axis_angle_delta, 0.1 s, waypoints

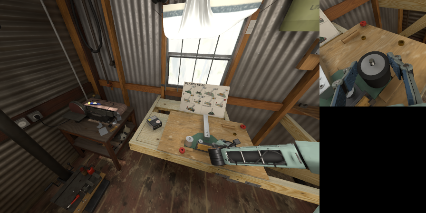R 570 15 92, 80 -30 -52, -35 -94 0, 74. Base. Camera -6 181 689, 69 43 -58, 53 -85 0

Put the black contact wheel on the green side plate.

position: 0.2 -0.1 -0.7; rotation: 0.81 0.57 -0.11 0.6; gripper: 6.3
base: 0.0 0.0 0.0
